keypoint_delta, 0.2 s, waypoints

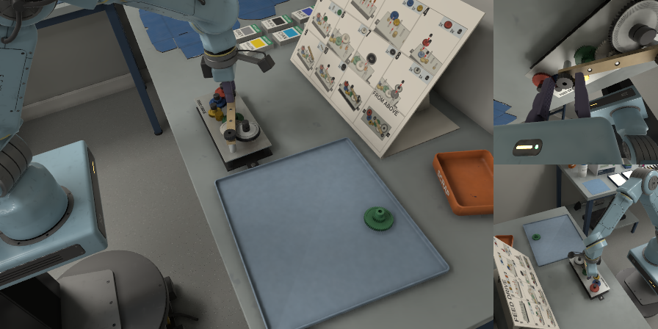R -99 501 676, 1 100 1, -5 1 -100, 34. Base. Camera 589, -9 73 68, 99 12 0

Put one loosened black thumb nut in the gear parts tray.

R493500503523500493478500506 B500500500
